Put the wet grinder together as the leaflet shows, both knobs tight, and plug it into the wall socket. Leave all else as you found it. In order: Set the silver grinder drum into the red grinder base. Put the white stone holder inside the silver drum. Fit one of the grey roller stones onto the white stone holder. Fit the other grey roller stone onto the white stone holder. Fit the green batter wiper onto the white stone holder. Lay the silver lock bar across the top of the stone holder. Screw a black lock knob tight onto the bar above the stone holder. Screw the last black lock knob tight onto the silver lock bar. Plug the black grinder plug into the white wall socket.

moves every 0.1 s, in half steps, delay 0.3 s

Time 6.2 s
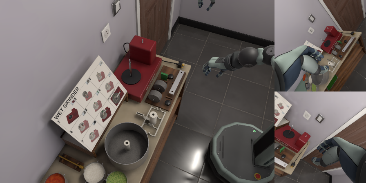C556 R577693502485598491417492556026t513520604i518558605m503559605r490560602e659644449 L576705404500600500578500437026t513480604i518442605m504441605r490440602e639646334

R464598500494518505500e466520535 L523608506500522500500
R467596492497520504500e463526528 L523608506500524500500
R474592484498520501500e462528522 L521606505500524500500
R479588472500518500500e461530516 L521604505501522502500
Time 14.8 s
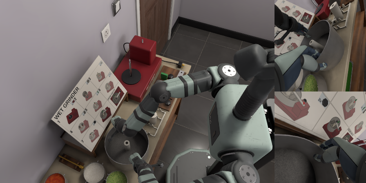C556 R459799387500600500450500587008t513529605i518550605m503551605r490550602e518707384 L490800337500600500550500413009t513471605i518450605m504449605r490450602e512697270

R504498500i500500499m500495500 Lt500496500m500505500
Rt500501499m500495500r500500499 Lt500499500i500501499m500505500
Rt501513495i499491497m500498498r500496498 Lt502478490i499514494m500505497r500504499
Rt504533480i498479490m501491494r501494497 Lt506460472i497525485m501511493r501506497
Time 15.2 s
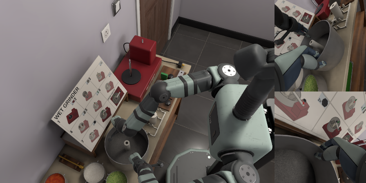C556 R459799387500600500450500587000t513534605i518546606m503546605r489545603e518706384 L490800337500600500550500413000t513466605i518455606m504453605r489451603e512697270

Rt509546462i497469482m501485490r502491496 Lt510452454i496532477m501516489r501509496
Rt510547456i497468478m501484490r502491495 Li494531477m501515490
Lt510452455i495535476m500517490r501507497
Lm501518489
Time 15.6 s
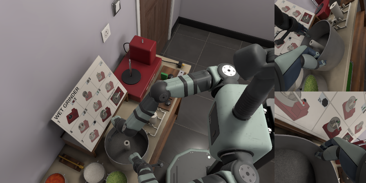C556 R459799387500600500450500586000t513537604i518545605m504545605r489544602e518706384 L490800337500600500550500413000t513464604i520457606m505455605r490453602e512697270

hold
R504496500 L502496499
R504486500 L502486499
R503472501 L502472499
R501456504 L501456504
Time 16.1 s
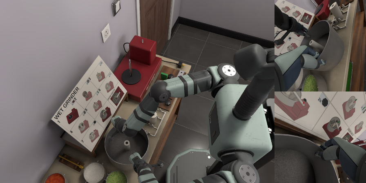C556 R459799387500600500450500586000t514538604i518545605m503545605r490544602e518706384 L490800337500600500550500413000t513463604i518457606m503455605r490453602e512697270

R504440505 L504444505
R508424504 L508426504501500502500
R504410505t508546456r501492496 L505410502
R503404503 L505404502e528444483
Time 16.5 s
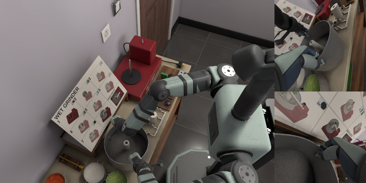C556 R458795386500600500449500586000t515538604i518545605m503545605r490544602e518703384 L489796337501600500550500413000t513464604i518457606m503455605r490454602e513694269

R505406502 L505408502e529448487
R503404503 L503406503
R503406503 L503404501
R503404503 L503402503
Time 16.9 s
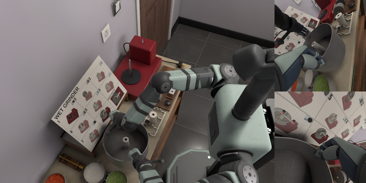C556 R459780387500600500449500586000t517538604i518545605m503544604r489544602e520690386 L490781337500600500550500413000t512464604i518457606m503455605r490454601e518682266

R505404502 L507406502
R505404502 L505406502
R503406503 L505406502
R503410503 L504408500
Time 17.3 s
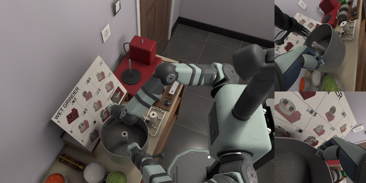C556 R459762387500600500449500586000t517538603i518545605m503544604r489544602e524678388 L490763337500600500550500413000t512464604i518457606m503456605r490454601e525671264

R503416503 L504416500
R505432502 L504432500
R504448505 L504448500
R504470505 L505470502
